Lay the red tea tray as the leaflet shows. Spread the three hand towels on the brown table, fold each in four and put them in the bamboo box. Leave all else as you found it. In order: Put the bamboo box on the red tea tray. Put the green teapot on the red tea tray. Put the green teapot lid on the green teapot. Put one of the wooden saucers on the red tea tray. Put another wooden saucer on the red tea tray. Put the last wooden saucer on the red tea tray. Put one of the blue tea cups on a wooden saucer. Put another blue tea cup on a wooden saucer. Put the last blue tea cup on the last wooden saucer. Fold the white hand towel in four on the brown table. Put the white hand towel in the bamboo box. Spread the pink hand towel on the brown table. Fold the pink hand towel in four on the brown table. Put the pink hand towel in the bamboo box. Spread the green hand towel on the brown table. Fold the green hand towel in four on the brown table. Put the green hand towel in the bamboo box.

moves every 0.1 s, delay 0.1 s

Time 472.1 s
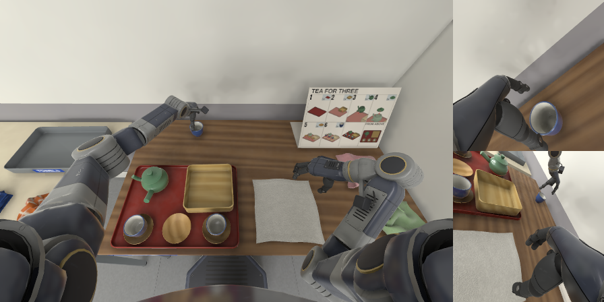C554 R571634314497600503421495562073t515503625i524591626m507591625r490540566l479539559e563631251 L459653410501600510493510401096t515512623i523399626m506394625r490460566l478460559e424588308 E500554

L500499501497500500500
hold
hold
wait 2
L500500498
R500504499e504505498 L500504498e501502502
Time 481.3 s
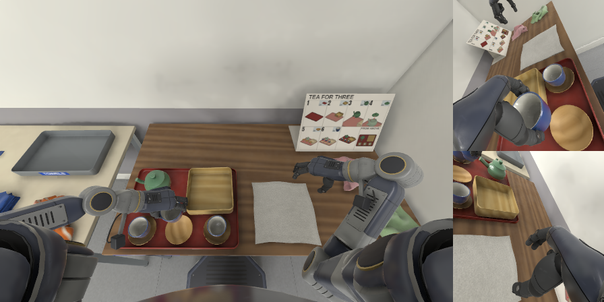C554 R571634315497600503421495562073t515503625i524591626m507591625r490540566l479539559e564631251 L454651293506600503406507467063t515495625i523417626m506417625r490457556l478458551e374562244 E500554

L501530486e501517498
L501529492e503519503
L500525497
L500519499
L500512499
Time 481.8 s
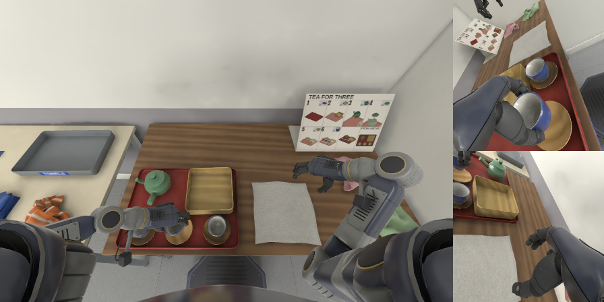C554 R571634315497600503421496562073t515503625i524591626m507591625r490540566l479539559e564631251 L454665286506600502405507469063t515495625i523417626m506417625r490457556l478458551e375572241 E500554

L500505499
L500501499
hold
hold
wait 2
L500501499
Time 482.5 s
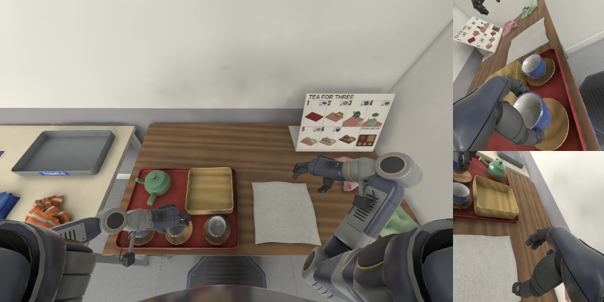C554 R571634315497600503421496562073t515503625i524591626m507591625r490540566l479539559e564631251 L454670286506600502405507469063t515495625i523417626m506417625r490457556l478458551e376575241 E500554

L500503499
L499503499
L499503500
L499503500
L500503499
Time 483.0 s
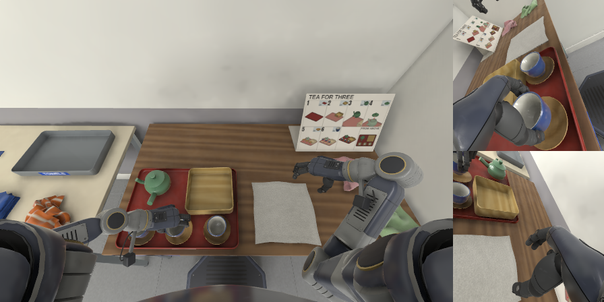C554 R571634315497600503421496562073t515503625i524591626m507591625r490540566l479539559e564631251 L453671286506600502405507469063t515495625i523417626m506417625r490457556l478458551e376577240 E500554

L500503499
L499504500
L499504500
L501497499
hold
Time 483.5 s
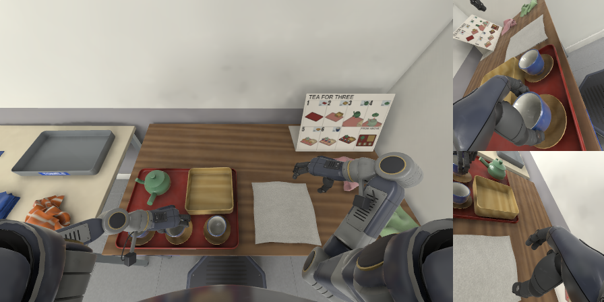C554 R571634315497600503421496562073t515503625i524591626m507591625r490540566l479539559e564631251 L453673286506600502405507468063t515495625i523417626m506417625r490457556l478458551e377579239 E500554

hold
L500500499
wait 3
L500501499
L500502499
L500503499
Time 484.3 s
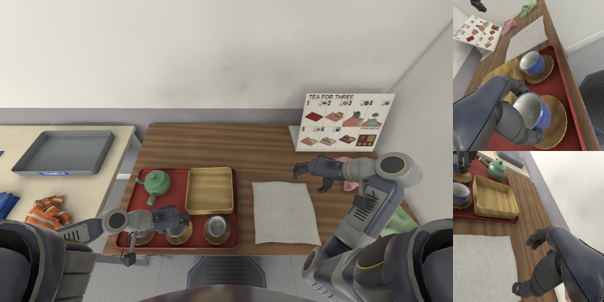C554 R571634315497600503421496562073t515503625i524591626m507591625r490540566l479539559e564631251 L453673286506600502405507469063t515495625i523417626m506417625r490457556l478458551e377578239 E500554

L500503499e502505497
L500502499e502504497
L500502499e501503499
L500503499e501503499
L500503500e501503500
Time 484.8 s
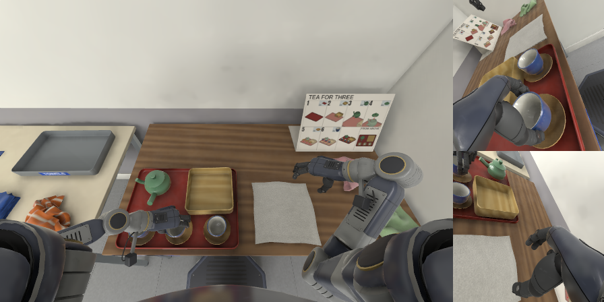C554 R571634315497600503421496562073t515503625i524591626m507591625r490540566l479539559e564631251 L453675286506600502405507469063t515495625i523417626m506417625r490457556l478458551e377580238 E500554

L500502500e502504499
L500502499e502504498
L500503499e501503498
Le501503499
hold
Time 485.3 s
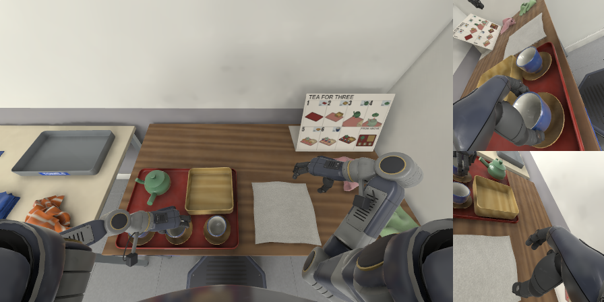C554 R571634315497600503421496562073t515503625i524591626m507591625r490540566l479539559e564631251 L452676286506600502405507469063t515495625i523417626m506417625r490457556l478458551e378582237 E500554

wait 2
L500500499t499493500i500502499m500505499
Lt500499500i500501500m500501500
Lt500501500i500499500m500499500
Lt500502500i500497500m500497500
Lt500503500i500496500m500496500
Lt500506500i500491500m500491500r500501501l500501501
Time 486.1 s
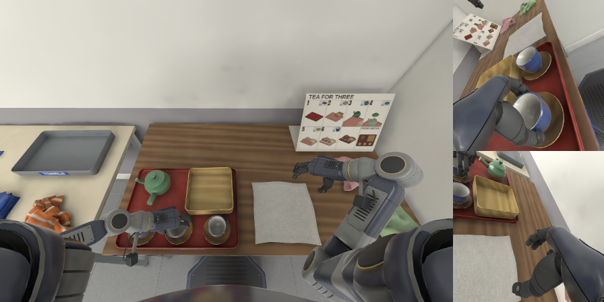C554 R571634315497600503421496562073t515503625i524591626m507591625r490540566l479539559e564631251 L452677286506600502405507469065t515497625i523417626m506416625r490457556l478458551e378582237 E500554

Lt500513499i500487501m500484501r500501502l501503503
Lt500509499i500489500m500486500r500502506l500501504
Lt500504500i500492499m500492500r500501504l501501503
Lr500503504l501500505
Lr500501505
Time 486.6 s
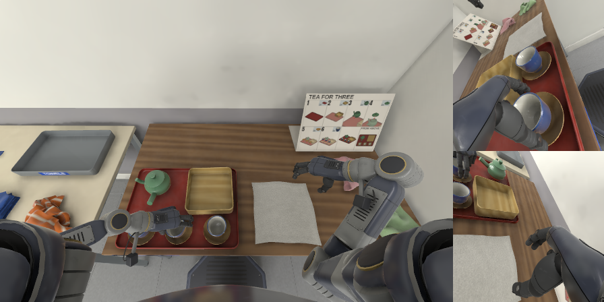C554 R571634315497600503421496562073t515503625i524591626m507591625r490540566l479539559e564631251 L452677286506600502405507469094t515509624i523401626m506399625r490459560l478460554e378582237 E500554

Ll500500504
Ll500500502
hold
Lr500500501
L501497499
L501492499
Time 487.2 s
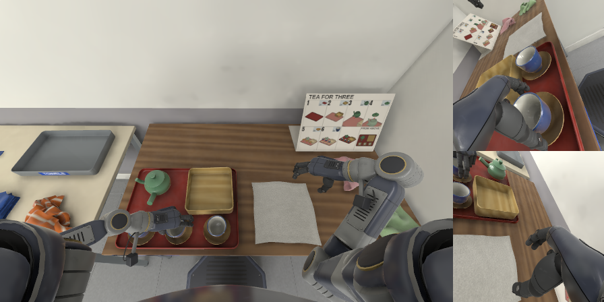C554 R571634315497600503421496562073t515503625i524591626m507591625r490540566l479539559e564631251 L452677286506600502405507469094t515508624i523399625m506398625r490460565l479461559e378582237 E500554

L500484499
L500476499
L501471499
L501467499
L500466502500499500500t500499500i500501500m500501500
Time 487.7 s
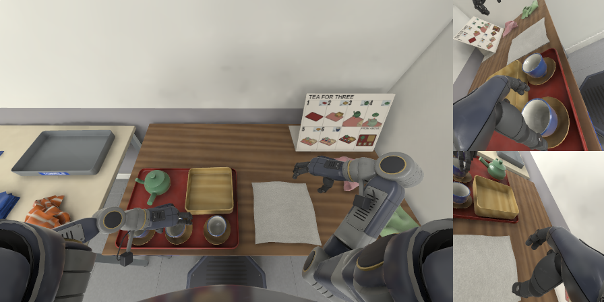C554 R571634315497600503421496562073t515503625i524591626m507591625r490540566l479539559e564631251 L453667286506600502405507469094t515508624i523399625m506398625r490460566l479461559e376575237 E500554

L499469507500497500500e496475505
L499474513499494500500t500498500e496478510
L498480521499490501500t500493501i500503500m500503500r500500499e497485512
L497485526500487501500t500496500i500504500m500505500r499500500e498489514
L497487528500486500500t500496501i500502501m500503500e499493513
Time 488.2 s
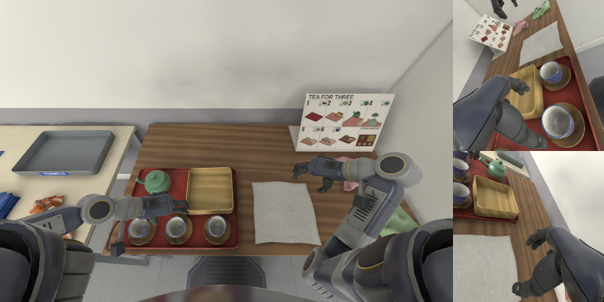C554 R571634315497600503421495562073t515503625i524591626m507591625r490540566l479539559e564631251 L452653291505600502408506462091t515506624i523400625m506399625r490460566l479461559e374563240 E500554

L497487528500486500500t500501500i500501500
L496487528500486501500t500499500i500501500m500501500
L496487528499487501500t500494500i500504500m500503500r500499499l500500499
L496487528499487501500t500498499m500505500r501500500l501500500
L496488527500487501500t500498499i501504499m500505500
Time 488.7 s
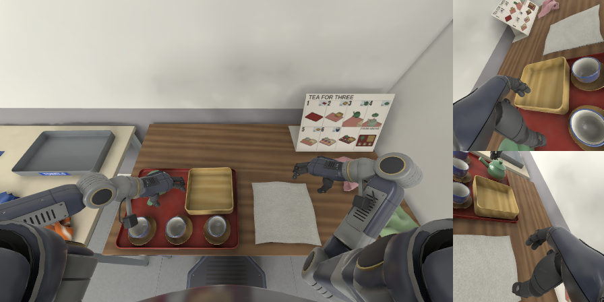C554 R571634315497600503421496562073t515503625i524591626m507591625r490540566l479539559e564631251 L449645308503600502422504438081t515501625i523404626m506404625r490460566l479461559e374563246 E500554

L497489523500488500500t500498499i501503499m500504500r500500501l500500501
L498491518500491500500t500497500i500503500m500503500
L498494512500494500500t500494501m500503500
L499496507500496501500t500499500i500502500m500501500
hold
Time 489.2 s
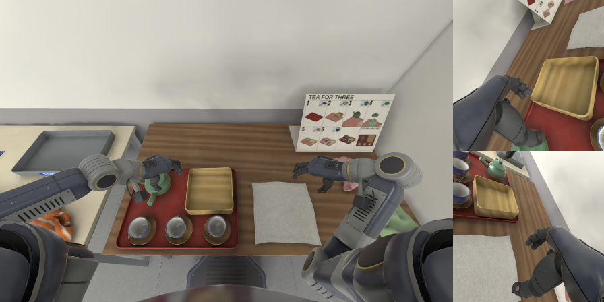C554 R571634315497600503421496562073t515503625i524591626m507591625r490540566l479539559e564631251 L448640320502600502435503424070t516496624i524410626m506410625r490460566l478461560e374568249 E500554

L501499500
hold
hold
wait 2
B498495500
B495485500
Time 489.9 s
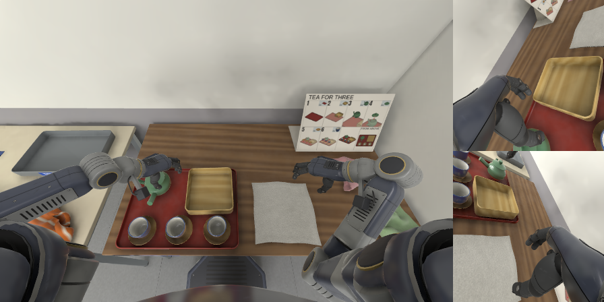C554 R571634315497600503421496562073t515503625i524591626m507591625r490540566l479539559e564631251 L448640321501600502436502423070t515496624i524411625m506411625r490460566l478461560e374568249 E500554

B490473500
B486463500
B483453499
B481446499
B479442499
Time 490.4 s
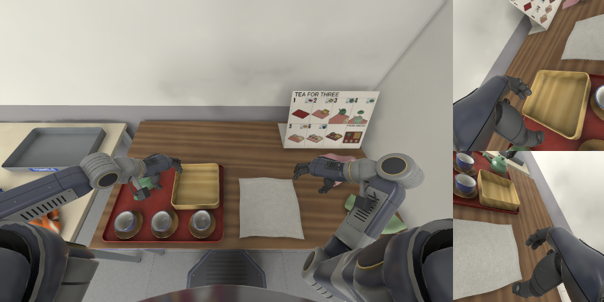C554 R572634314497600503421496562073t515503625i524591626m507591625r490540566l479539559e561631252 L448639321502600502436503423070t515496624i524411625m506411625r490460566l478461560e372569250 E500554

B478441500
B479442500
B481446500
B483452499
B485461499
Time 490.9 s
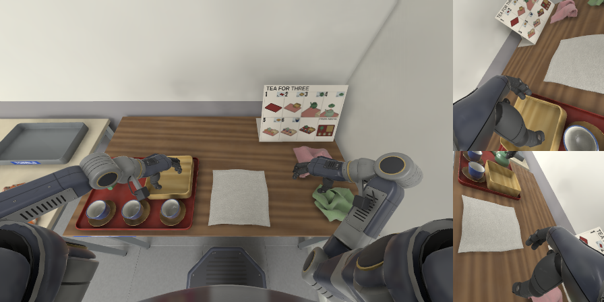C554 R571634315496600503421495562073t515503625i524591626m507591625r490540566l479539559e560631252 L447639321501600502436502423070t515496624i524411625m506411625r490460566l478461560e371569251 E500554

B489471500
B494482500
hold
L496501500500500499500
hold
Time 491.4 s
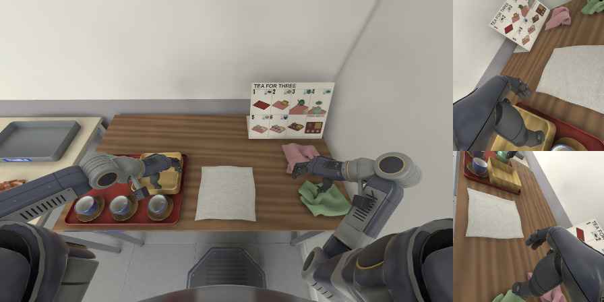C554 R570634315496600503421495562073t515503625i524591626m507591625r490540566l479539559e562631251 L447639322501600502436502423070t515496624i524411625m506411625r490460566l478461560e373568250 E500554

hold
L503498498
hold
hold
hold
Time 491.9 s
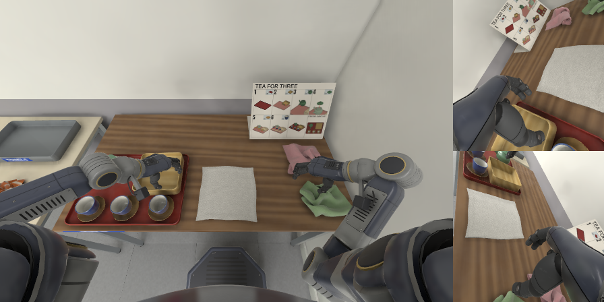C554 R571634315497600503421495562073t515503625i524591626m507591625r490540566l479539559e563631251 L447639321502600502436503423070t515496624i524411625m506411625r490460566l478461560e374568249 E500554

hold
R496503500500502500500t500501500i500501500m500499500 L502503500500498500500t500499500
R492506501500505500500t500506500i500498500m500497500r500500499 L506506500500496500500t500498500i500501500
R487510503499508500500t500502500m500498500r500500501 L510509501500494499500m500502500
R483514505499511501500t500506500m500497500r500501500 L511511502499491499500t500497500i500503500m500503500
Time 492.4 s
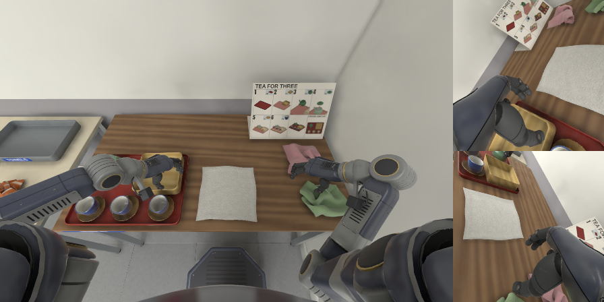C554 R569636315497600503425496566069t515506625i524590626m507589625r490540565l479539559e561632249 L449641322502600502439503421068t515495624i524411625m506411625r490460566l478461560e375572249 E500554

R479517506499512501500t500514499i500493500m500492499r500501498l500500498 L513514503499490500500t500493500i500504500r500500499l501500499
R477518507499513500500t500501500i500496500m500497500r499500500l500500501 L514516504499489500500t500497500m500503500r500500499l501500500
R477519507499514500500t500501500i500499500m500498500r500500501l500500501 L515517504499488499500t500494500i500503500m500503500
R477519507499514501500t500495500i500499499 L515516504500488499500t499499500m500503500r500500501
R477519507500514501500t500498500i500499500 L516516503500489499500t500495500i500503500r500500499
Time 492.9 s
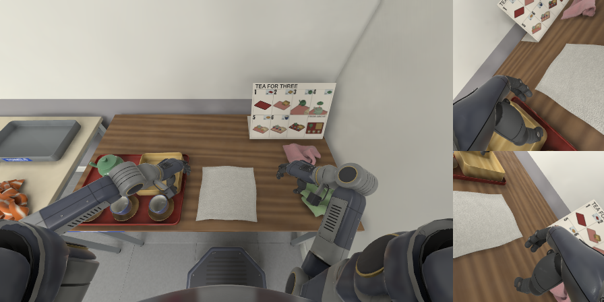C554 R557646319496600501443497582059t515511624i524586626m507584625r490540566l479539560e550632240 L457650324504600500457502410058t516489624i524416625m506415625r490460566l479461560e382591250 E500554

R477519507500514500500t500499500i500497500m500498500 L516517503499489499500t499500500m500503500r500500501
R477518506499514500500t500504500i500499500 L515517504499489500500t500496500i500502500m500502500r500500499l500500499
R476518507499514501500t500510500i500497500m500496500r500500498l500500498 L515517504499489500500t500499500i500502500m500503500r500500501l499500500
R476519507500514501500t500504500m500498500r500499500l500500499 L514517503499488499500t500495500i500503500r500500499l500500499
R477520506499514500500t500510499i500493500m500493499r500500498l500500498 L514518503499489499500t500500501i500502500m500502500r500500501l500500501
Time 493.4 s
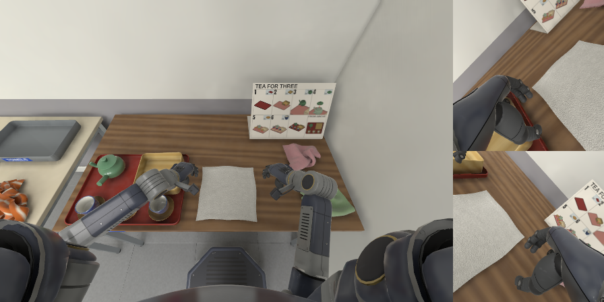C554 R545655323495600500464499593054t515514624i524583625m506582625r490541566l479539559e542630230 L464659326505600500474501403051t515486624i524419625m506418625r490460566l479461559e395609250 E500554

R479520506499514500500t500497500i500498500m500499500r500500501l500500501 L512520502500491500500t500501500l501500500
R481522506500513501500i500499500e494497494 L511521502500494500500
R484525504500509501500e494498496 L509522502500497500500
R486526503t500498500e498499498 L508524501
R489528503e500499499 L507525501
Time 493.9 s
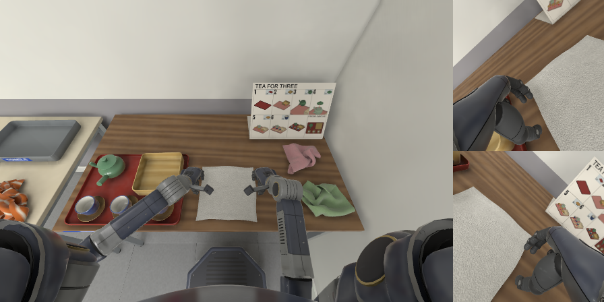C554 R534667327494600499487500599050t515515624i524579625m507580625r490540566l478539559e540628226 L470670328506600499488500401050t515486624i524421625m506420625r490460567l479461559e406619249 E500554

R491530502 L507525501
R494527501 L506522500
R495522500 L504518500
R497515500 L503512500
R498510500 L502508499
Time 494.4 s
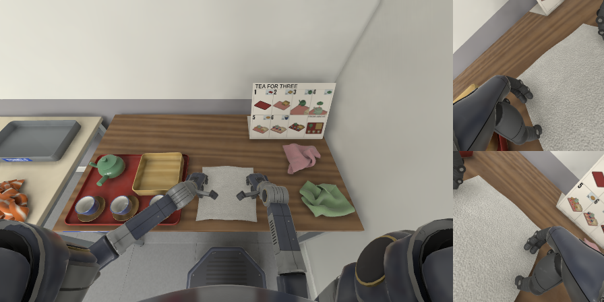C554 R529682328494600499487500599050t515514624i524579625m507580625r490540566l478539560e540628226 L473683329505600499488500401050t515486624i524421625m506420625r490460567l479461559e410622249 E500554

R499505500 L501504499
hold
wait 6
R501500499 L501500499
R501502499 L501502499
R500503499 L501503499
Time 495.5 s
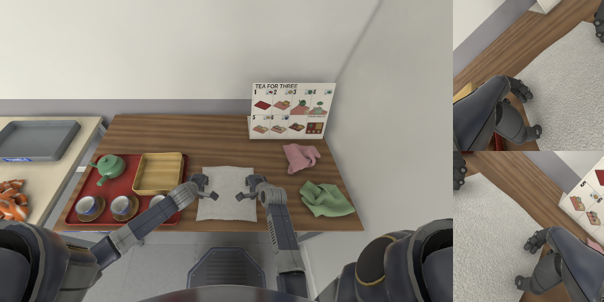C554 R528685329494600499487500599050t515514624i524579625m507580625r490540566l478539560e541628226 L474685329506600499488500401050t515486624i524421625m506420625r490460567l479461559e411622249 E500554

R500502499 L501503499
R500502499 L501503499
R500502499 L500503499
R500502499 L500504499
hold
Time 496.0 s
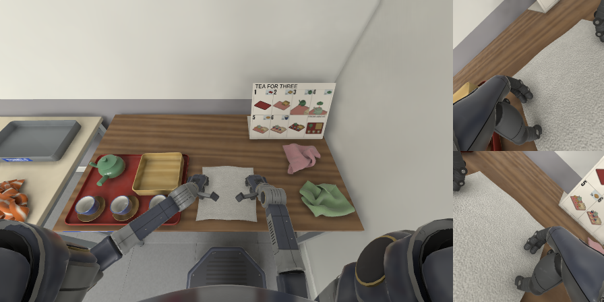C554 R528686329494600499487500599050t515514624i524579625m506580625r490540566l478539560e541628226 L474687329506600500488500401050t515486624i524421625m506420625r490460567l479461559e412622249 E500554

Rm500500501 Lm501500500
R500502499
R500503499t500505500i500498500m500498500 Lt500495500i500502500m500502500r500500499
Rt501516498i499492499m500493499r500500498l501500498 Lt501484498i499508499m500507499r500500497l500500498
R500502499t502527494i499487498m500488497r500500497 Lt502473495i499513499m499512498
Rt502525494i499487498m499488497l501500497 Lt502473494i499514498m500513497r500500497l501500497
Rt501515496i500490498m499491498r500500497 L500503500t502482495i499511498m500511498r500500497
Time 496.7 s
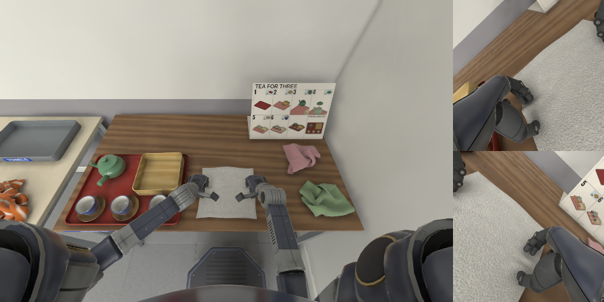C554 R528687329494600500487500599030t516527623i523572625m506573624r490540564l479539558e541628227 L474687329506600500488500401030t516473623i523428625m506427624r490460564l479461558e412623249 E500554

R501501499t500502501i500495500m500496501r500500497l501500497 Lt500496500i500506499m500506500r500500497l501499497
R501501498t499495503i500499501 L499502498t499504503i500503501m500502502r500500497
Rt499493503m500500502r500500497l500500498 L499503498t499507503i500501501m500500502r500500497l500500498
R500502498m500500501l500500498 Lt499507503r500500497l500500498
Rt499496502l500501499 Lm500500501r500499498
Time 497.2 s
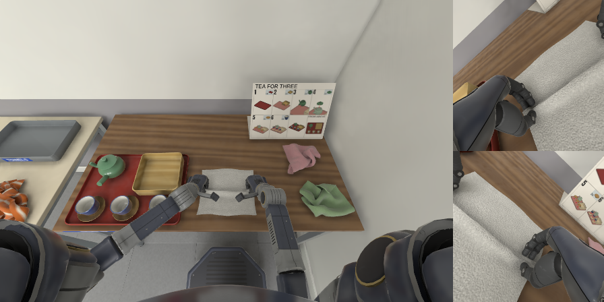C554 R528687329494600500487500599013t516537622i523565624m506565624r491540560l479539554e541628226 L474688329506600500488501401009t516461621i523437624m506437623r490460560l479460554e412623249 E500554

R501503499t499496501 Lt499505502i500500501
Rt499493502i501503501m500503501r500500502l500500503 Lt499509502i501496501m500496502r500500503l500500502
Rt499489502i501506501m500506502r500500504 Lt499513502i501493501m500492502l500501505
Rt499488502i501507501m500507502r500499504 L499504498t499514502i501491501m500491502r500500507l500501504
Rt500488501i500507500m500507501l500500502 Lt499513502i500492501m500491502r499499504
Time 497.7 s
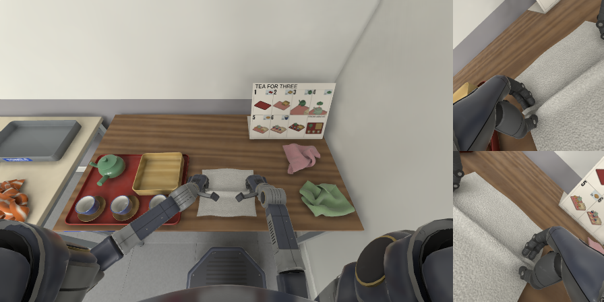C554 R528687329494600500487499599022t515530624i524567625m506567624r491540562l479539556e541629227 L474687330506600500488501401020t516470623i524434625m506434624r491460561l479461556e412623249 E500554

R500503499t500490500i500506500m500506501r499500502 L499503499t499511501i500493500m500492501r499499503l500500502
Rt500491500i500505500m500505501l500500502 Lt500510501i500495500m500493501r500500502
R500502499t500493501m500504502r500500502l500500502 Lm500495501
Rt500503500i500500501m500500501r500501502 Lt500497500i500501500m500500501l501500501
Rt501516497i500493499m500494498r500501499l500500499 Lt501485497i499507499m500506499r500500498l501500499
